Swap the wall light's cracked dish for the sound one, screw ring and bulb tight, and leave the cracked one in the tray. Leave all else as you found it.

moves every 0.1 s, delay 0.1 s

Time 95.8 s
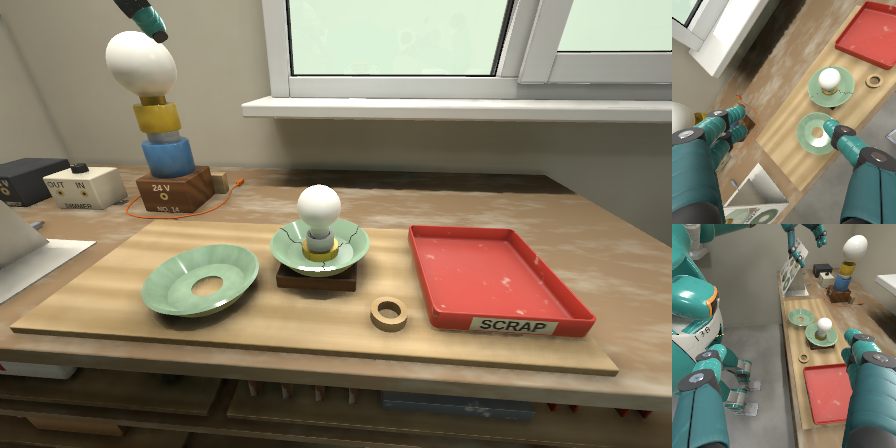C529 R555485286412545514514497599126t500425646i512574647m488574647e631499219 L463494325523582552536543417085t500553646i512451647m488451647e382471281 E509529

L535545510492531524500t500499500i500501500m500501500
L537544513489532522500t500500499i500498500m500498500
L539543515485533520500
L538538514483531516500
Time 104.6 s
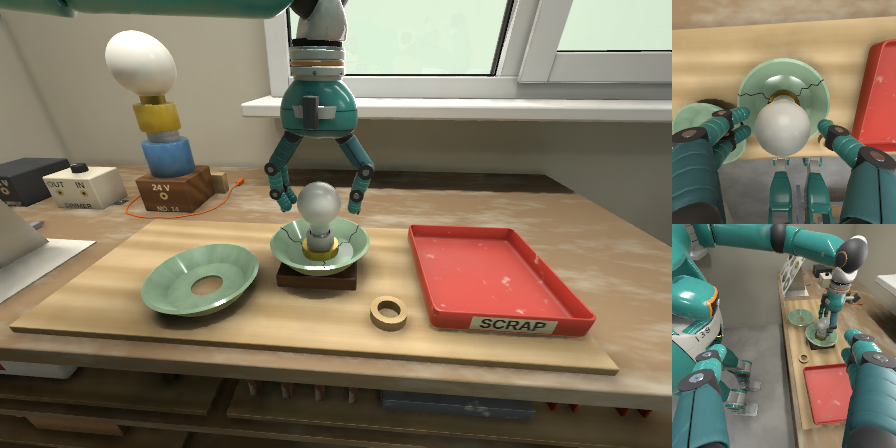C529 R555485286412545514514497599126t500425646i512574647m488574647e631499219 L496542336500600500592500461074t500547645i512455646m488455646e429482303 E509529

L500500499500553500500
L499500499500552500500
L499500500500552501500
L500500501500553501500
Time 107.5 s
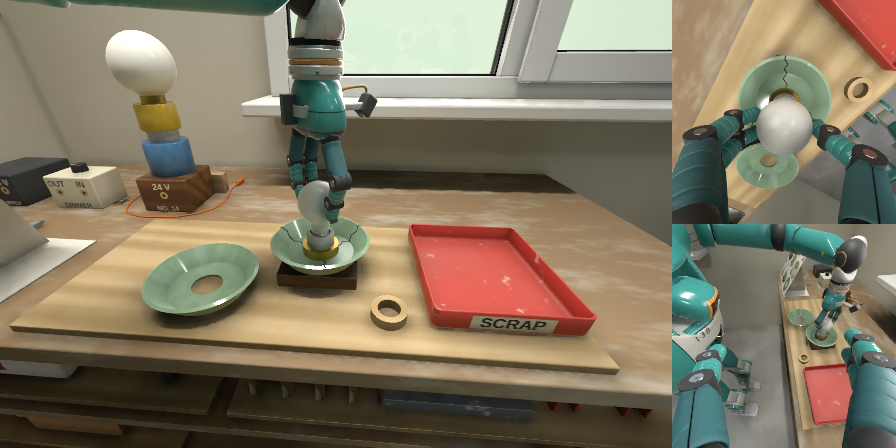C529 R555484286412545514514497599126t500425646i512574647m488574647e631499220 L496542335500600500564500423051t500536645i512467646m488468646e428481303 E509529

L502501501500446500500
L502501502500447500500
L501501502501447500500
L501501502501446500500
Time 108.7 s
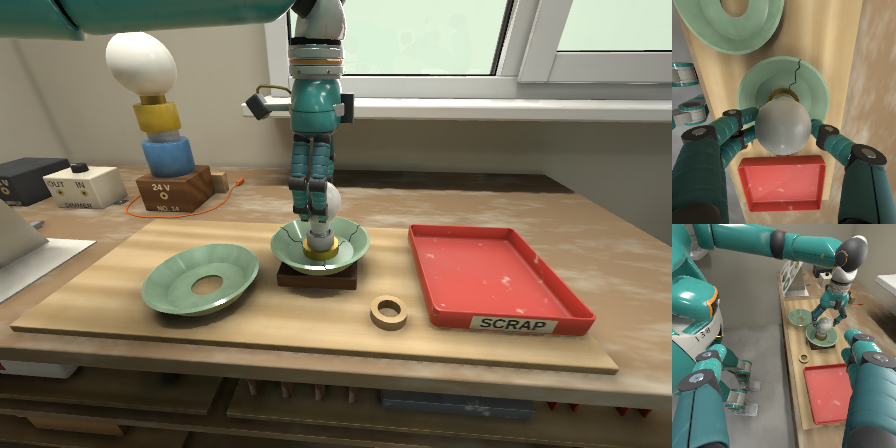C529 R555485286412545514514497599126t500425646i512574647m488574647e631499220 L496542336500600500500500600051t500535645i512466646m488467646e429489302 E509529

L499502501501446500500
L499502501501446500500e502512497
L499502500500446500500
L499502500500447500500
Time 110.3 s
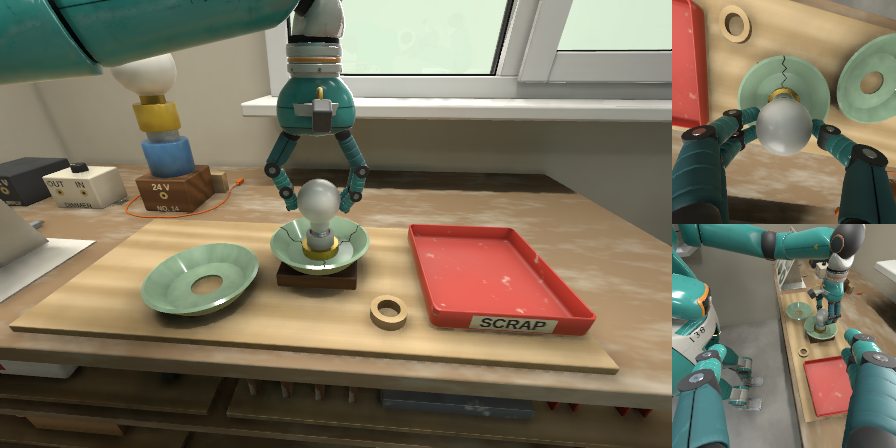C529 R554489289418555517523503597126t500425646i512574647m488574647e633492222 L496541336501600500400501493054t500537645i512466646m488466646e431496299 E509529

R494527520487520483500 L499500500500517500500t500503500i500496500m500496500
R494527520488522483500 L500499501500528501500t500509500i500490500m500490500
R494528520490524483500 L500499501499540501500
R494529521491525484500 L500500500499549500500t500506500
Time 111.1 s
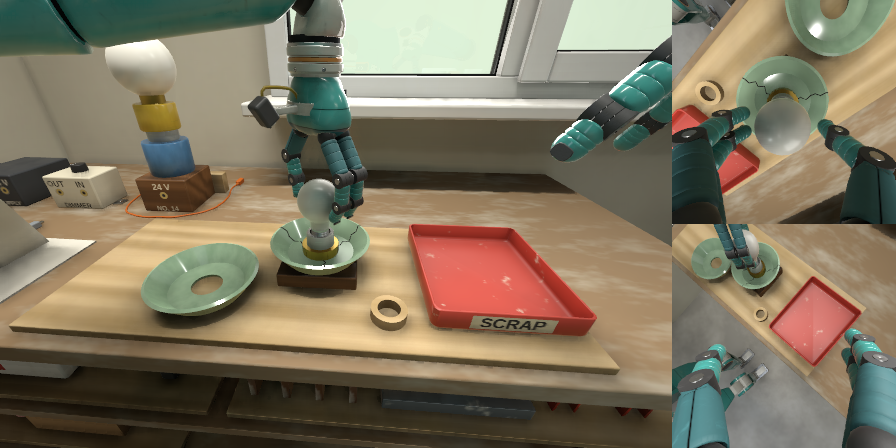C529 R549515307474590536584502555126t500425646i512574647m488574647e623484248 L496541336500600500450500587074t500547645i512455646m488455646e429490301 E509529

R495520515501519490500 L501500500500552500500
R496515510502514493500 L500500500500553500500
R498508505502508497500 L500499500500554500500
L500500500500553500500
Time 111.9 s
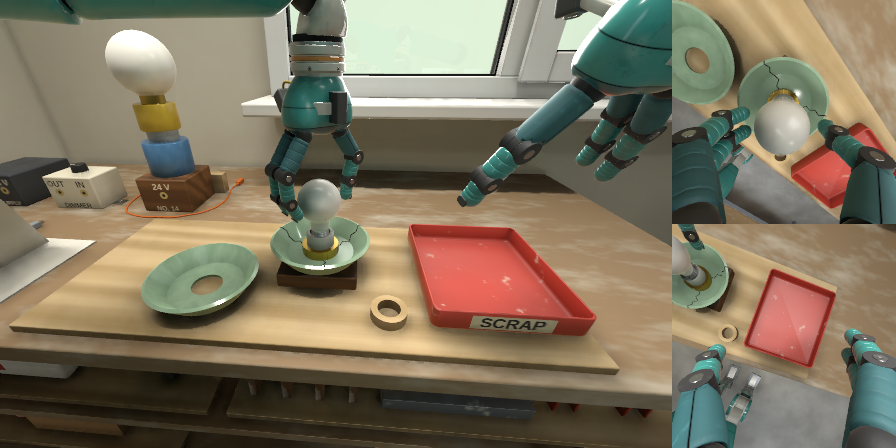C529 R548523313496591542595490530126t500425646i512574647m488574647e615487257 L496541336499600500589501546074t500547645i512455646m488455646e429483303 E509529

L500500500500552500500
L500500500499552500500
L499500500499553500500
L499500500500553500500
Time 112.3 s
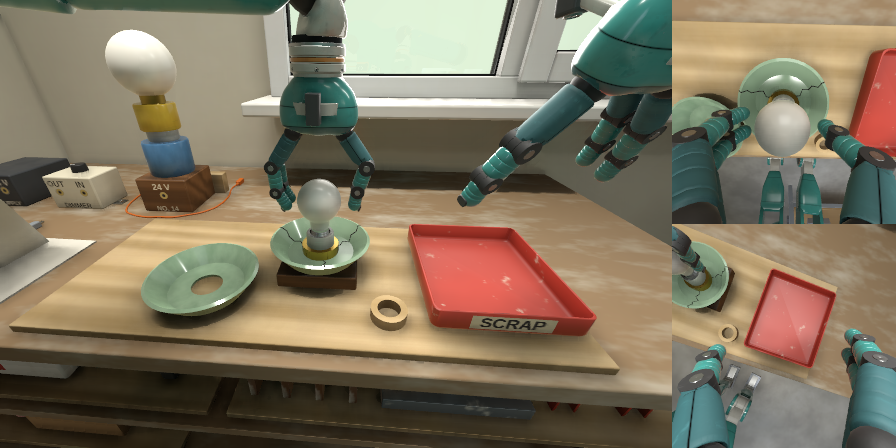C529 R548523313496591542595490530126t500425646i512574647m488574647e615487257 L496541336500600500595500468074t500547645i512455646m488455646e428481303 E509529

L500500499500553500500
L500500499500552500500
L500500500500553501500
L500500500500553501500
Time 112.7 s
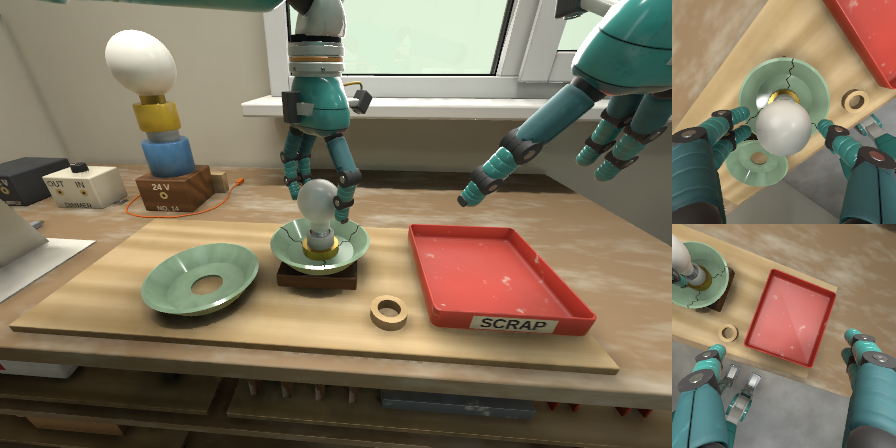C529 R548523313496591542595490530126t500425646i512574647m488574647e615487257 L496542335500600500542500409074t500547645i512455646m488455646e428479303 E509529

L500500500499552500500
L499500500499552500500
L499499501500543500500
L499500500500532500500
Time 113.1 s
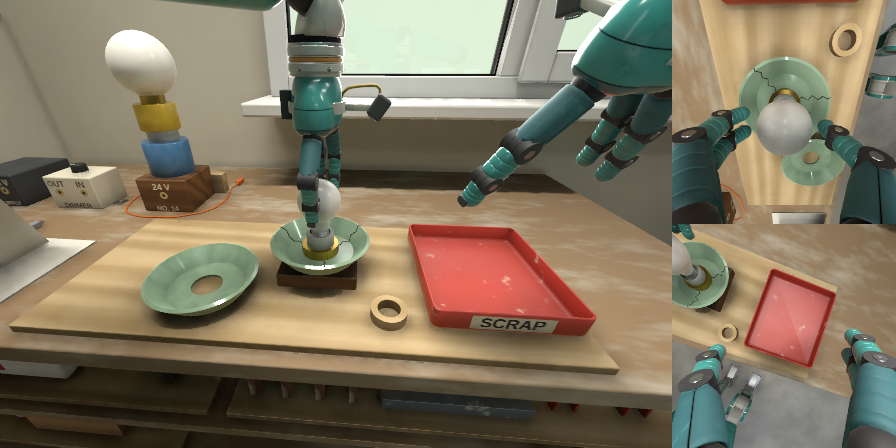C529 R548523313496591542595490530126t500425646i512574647m488574647e615487257 L496541335500600500466500406074t500547645i512455646m488455646e427478303 E509529

L500500500500518500500
hold
L500500500500501500500
hold
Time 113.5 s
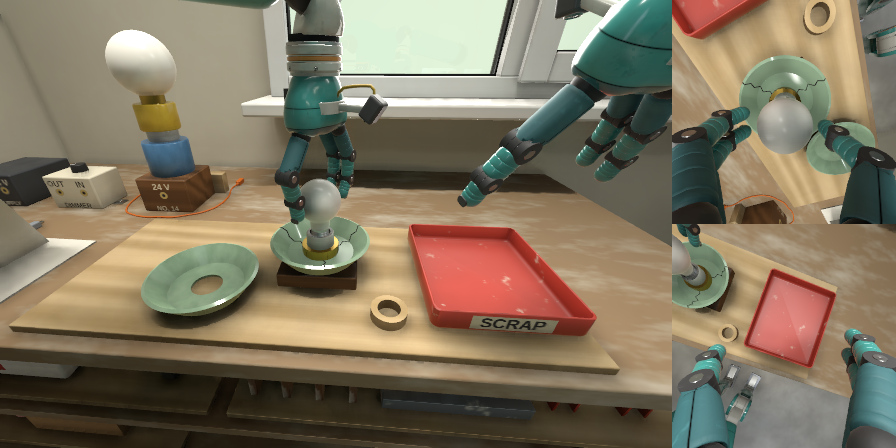C529 R548523313496591542595490530126t500425646i512574647m488574647e615487257 L496541335500600500446500416074t500547645i512455646m488455646e427477303 E509529

hold
Lt500496500i500505500m500505500
Lt500488500i500512500m500512500
Lt500488500i500512500m500512500
Lt500488500i500512500m500512500
Lt500499500i500512500m500512500
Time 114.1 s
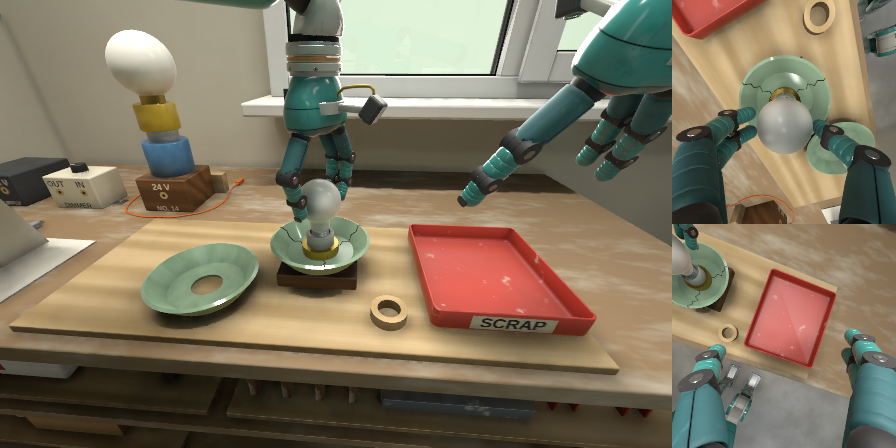C529 R548523313496591542595490530126t500425646i512574647m488574647e615487257 L496541335500600500446500416055t500537646i512465646m488465646e427477303 E509529

Lt500499500i500501500m500501500
Lt500492498i500504499m500504499
Lt500483497i500508498m500507498
L500500499500498500500t500479495i500512497m500512497
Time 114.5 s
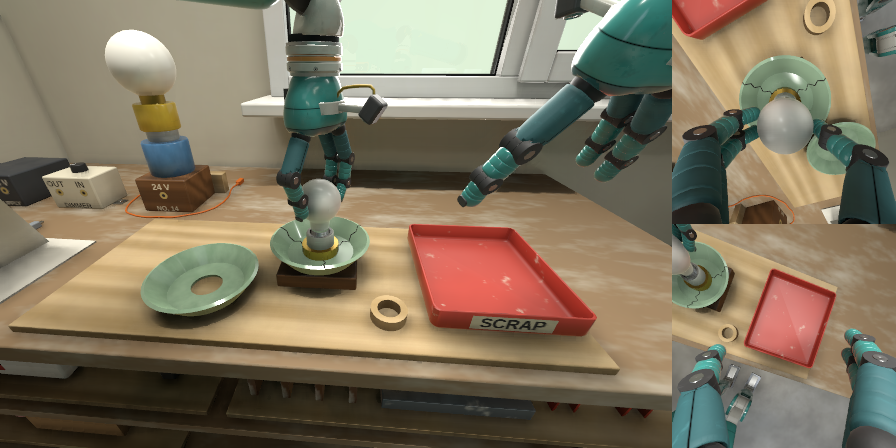C529 R548523313496591542595490530126t500425646i512574647m488574647e615487257 L496541335500600500446500416053t500537645i512467647m488467647e427477303 E509529

L501500500500490500500t500481496i500513497
L501500500500480500500t500481496i500515497m500514497
L501500500500465500500
L501501500500452500500e502507499
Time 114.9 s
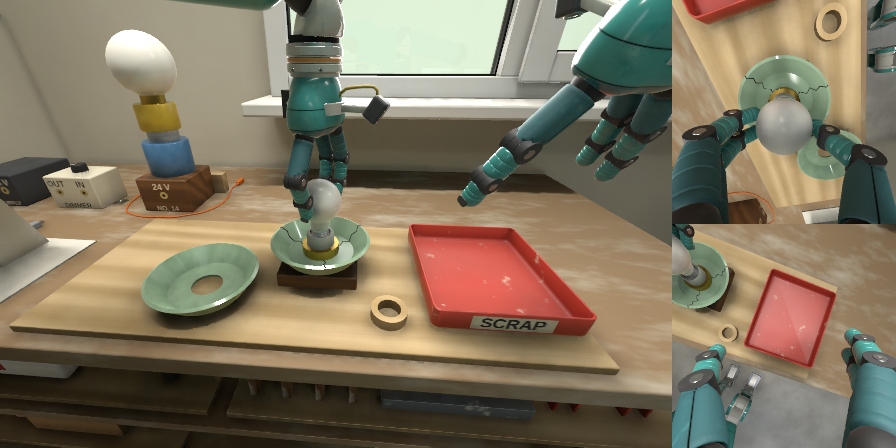C529 R548523313496591542595490530126t500425646i512574647m488574647e615487257 L496542335500600500474500403051t500536645i512467646m488467646e427478303 E509529

L501501500500447500500
R500501500 L501501500500447499500
L502501500501446499500
L502501501501446500500
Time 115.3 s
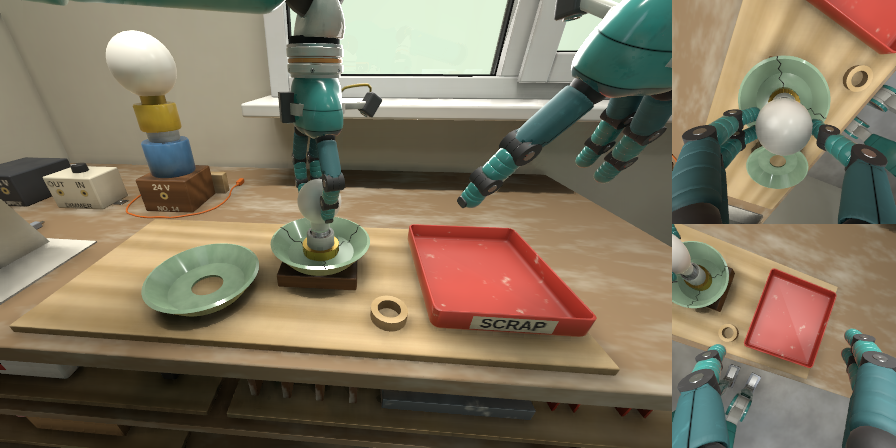C529 R548523313496591542595490530126t500425646i512574647m488574647e615488257 L496542335500600500553500415051t500535645i512467646m488467646e428481303 E509529

L502501501500446500500
L501501501500446499500
L501501502501447499500
L501501502500446500500
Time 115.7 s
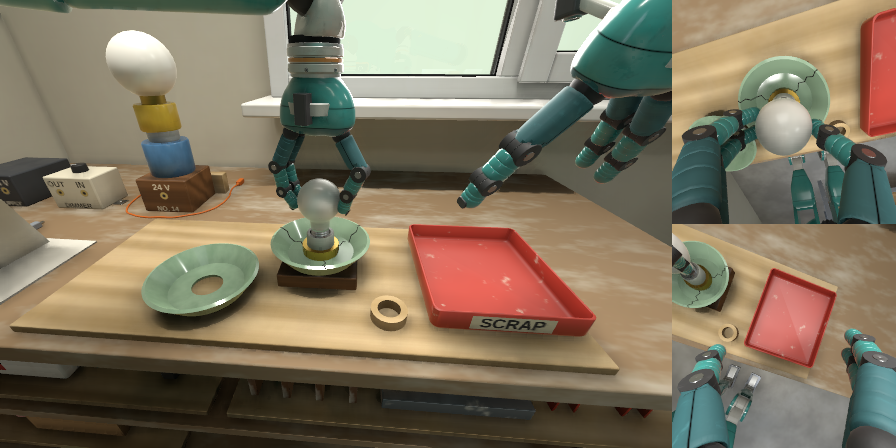C529 R548523313496591542595490530126t500425646i512574647m488574647e615488257 L496541335500600500598500480051t500535645i512467646m488467646e428482303 E509529

L501501502500446500500
L501501502501446500500
L500502502501446500500e501510498
L500502502501447500500
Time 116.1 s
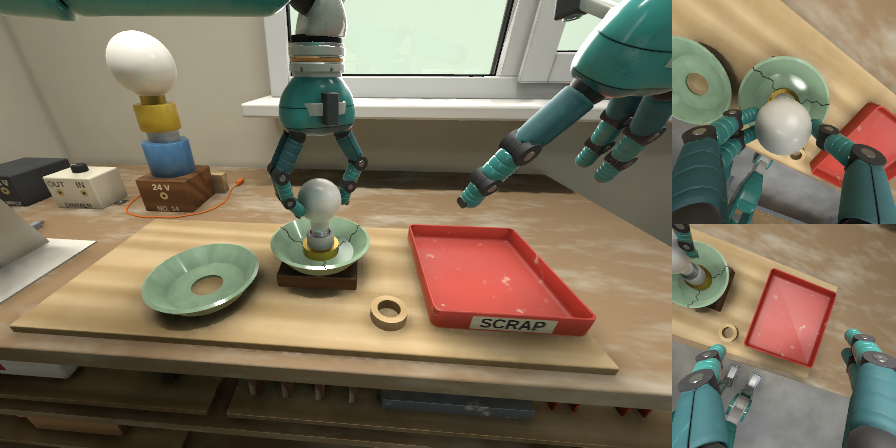C529 R548523313496591542595490530126t500425646i512574647m488574647e615488257 L496541335500600500581500558051t500535645i512466646m488467646e429485302 E509529

L500502502500446500500
L499502502500445499500
L499502501501447500500
L499502501501446500500
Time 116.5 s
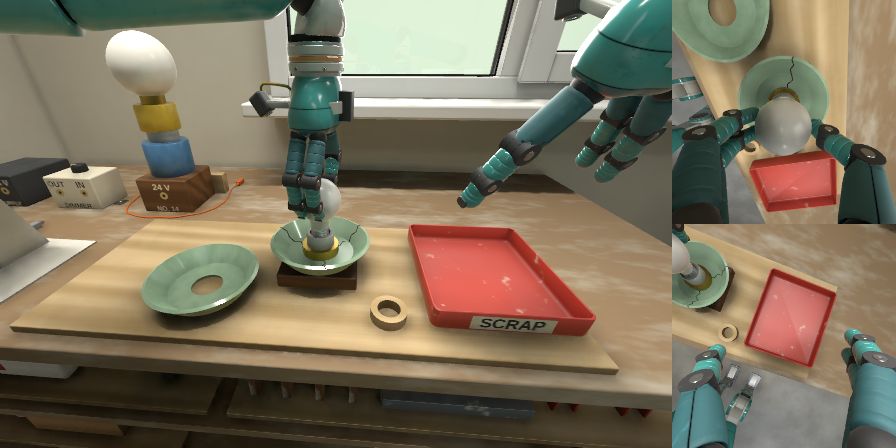C529 R548523313496591542595490530126t500425646i512574647m488574647e615488257 L496541336500600500513500599051t500535645i512466646m488467646e429488302 E509529

L499502501501446500500
L499502500500446500500
L499502500500446500500
L499501500501446500500e503512497
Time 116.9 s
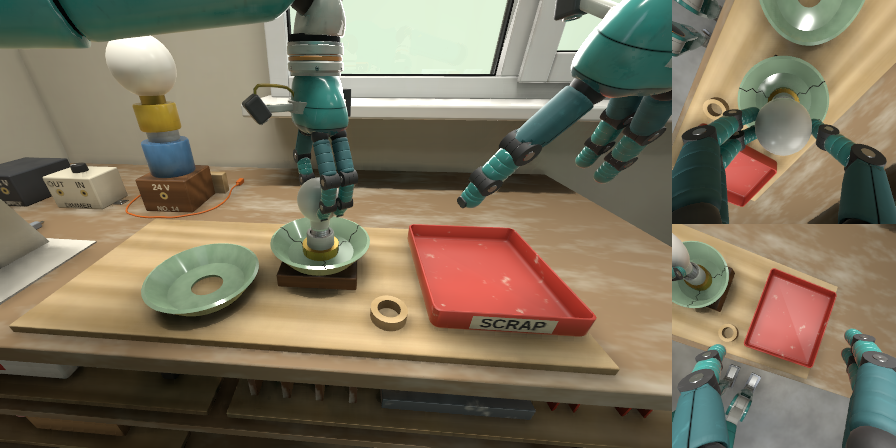C529 R548523313496591542595490530126t500425646i512574647m488574647e615488257 L496541336501600500437501577051t500535645i512466646m488467646e429491301 E509529

L499501499501446500500
L499501499500447500500
L500499500500455501500
L500496500500464501500
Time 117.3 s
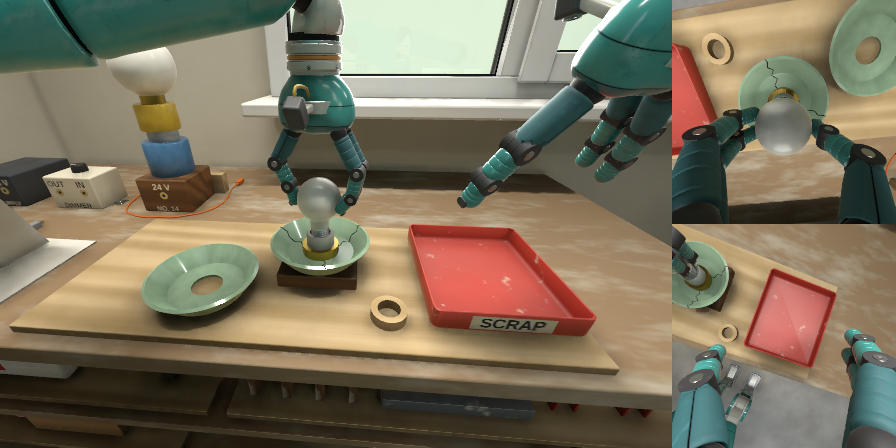C529 R548523313496591542595490530126t500425646i512574647m488574647e615488257 L496541336500600500401500512051t500535645i512467646m488467646e431495300 E509529

L500490499500480500500
L500485499
L500484500500499500500
L500486500
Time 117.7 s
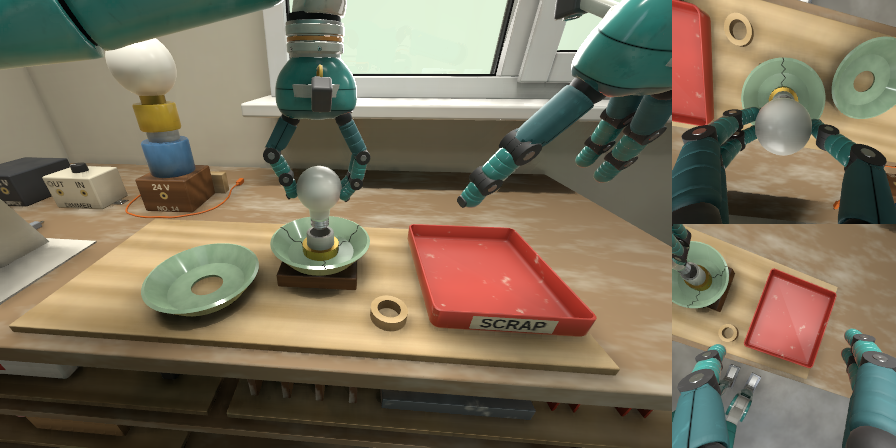C529 R548523313496591542595490530126t500425646i512574647m488574647e615487257 L496535335500600500400500493051t500535645i512467646m488467646e431493300 E509529

L500492500
hold
L500500500
hold
Rt500504500i500496500m500496500 L498499500
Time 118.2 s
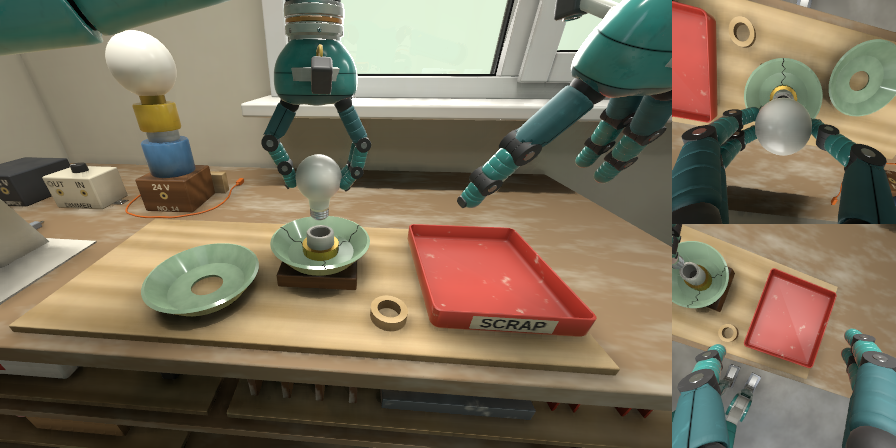C529 R548523313496591542595490530126t500425646i512574647m488574647e615488257 L496533335500600500400500493051t500535645i512467646m488467646e431492301 E509529

Rt500512500i500488500m500488500 L489497498502501500500e486496500
R498500501499501500500 L478493495504502501500e473491499
R489501505497504501500t500510499i500489499m500489499 L465489491505503501500e459484496
R477503510494507502500t500507500i500489500m500489500 L455487489505503502500e450481491
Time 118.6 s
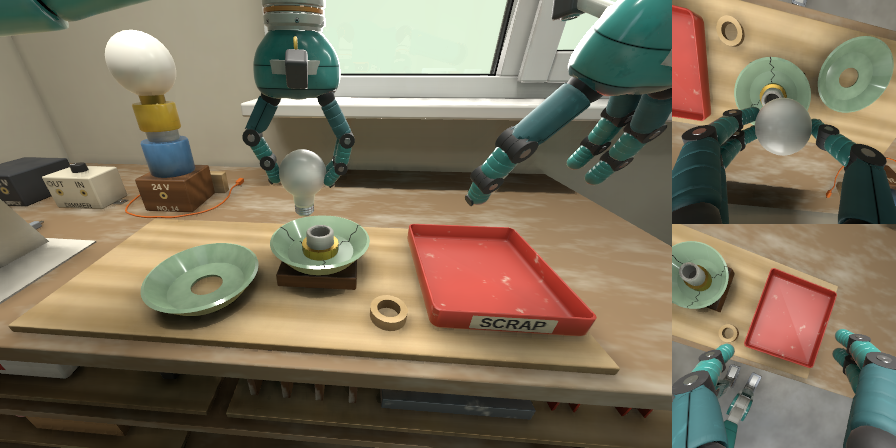C529 R546523314496592540596492528107t500437646i512561647m488561647e613488259 L487530333499600505400499496051t500535645i512467646m488467646e420488300 E509529

R465504515491510503500t500506500i500489500m500489500 L448490488506503502500e447486485
R456505520490513503500t500506500i500488500m500488500 L445493487507504502500
R450506523489516503500t500506500i500490500m500490500 L444498487507504503500
R447506523488517503500t500507500i500495500m500495500 L444502487507504503500
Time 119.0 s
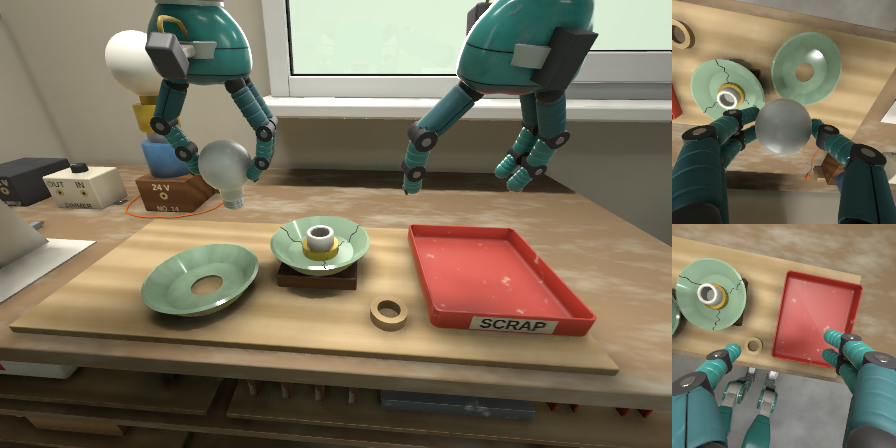C529 R527526322498597526600499510086t500445646i512548647m488548647e592490274 L463527328496599517400496501051t500535645i512467646m488467646e396483291 E509529

R447510523488516502500t500508500i500497500m500497500 L444505487507504503500
R449514523489514501500t500499500i500498500m500498500 L444506487507504503500
R455519521490511501500t500506500i500491499m500491499 L444506487507504503500e455483453
R461522518492509500500t500503500i500499500m500499500 L444506487507504504500e459475450
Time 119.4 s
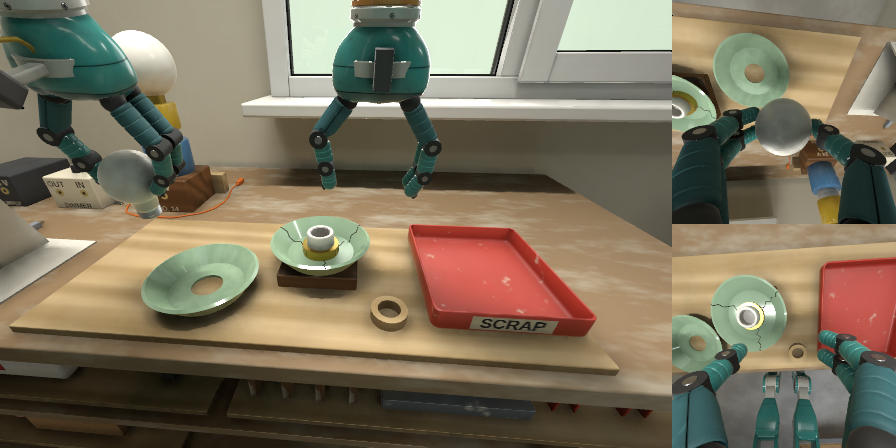C529 R505532331500600507599501488078t500449646i512544647m488544647e564489283 L438530323494596528401492507051t500535645i512467646m488467646e375477272 E509529

R471519514494506500500t500505500i500498500m500498500 L449505488507504504500
R480513510496504500500i500504500m500504500 L454504489506504503500
R491507506 L464503492505503502500
L476502494503502502500
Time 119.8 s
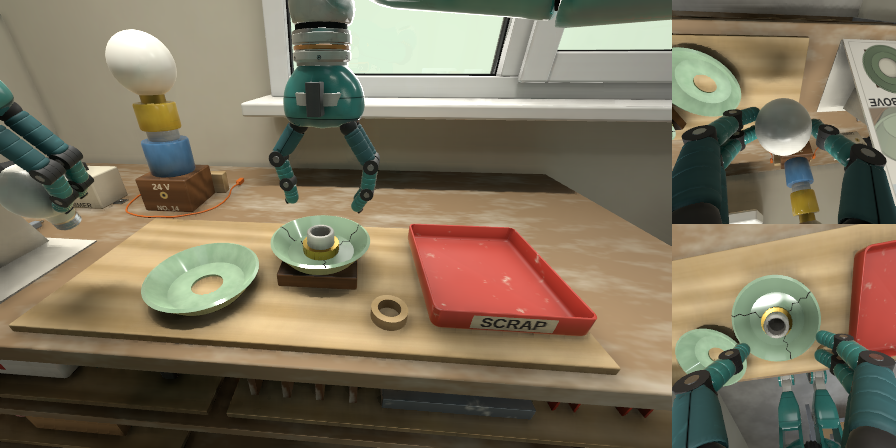C529 R496538335500600500598499481073t500453646i512544646m488544646e548487283 L418531318491592537402486511051t500535645i512467646m488467646e364460253 E509529

R501501501 L488501497
L496500499
hold
hold
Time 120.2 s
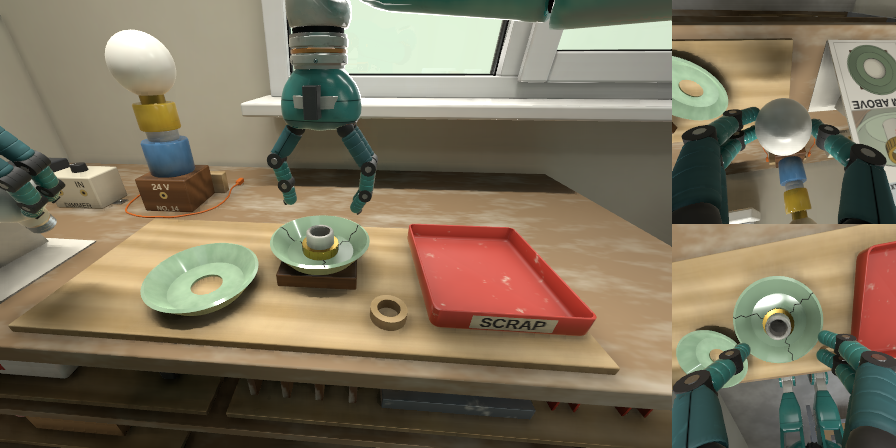C529 R495538335500600500598500482074t500453646i512545646m488545646e549487283 L414532318491592538402485512051t500535645i512467646m488467646e364456250 E509529

R499509502500504500500t500504499i500496500m500496500
R498518503500509500500i500497500m500497500
R496523503500511500500t500511499i500491500m500491500
R496524504500510500500t500503500i500497500m500497500
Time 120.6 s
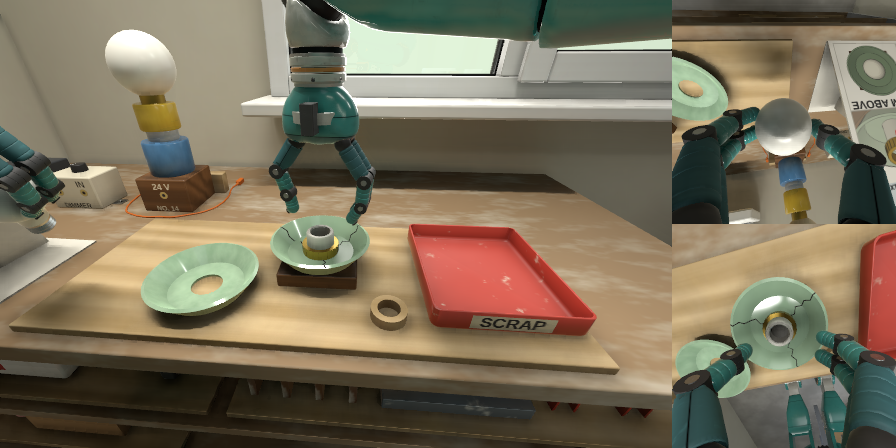C529 R495545337500600500596500471066t500458645i512541646m488541646e546490282 L414532318491592538402485512051t500535645i512467646m488467646e364456250 E509529

R497525503500507500500t500500501i500500501m500500501
R498522501501504500500i500502500m500502500 L500500500501500500500
R499519500501502500500t500498500m500502500
R500516501
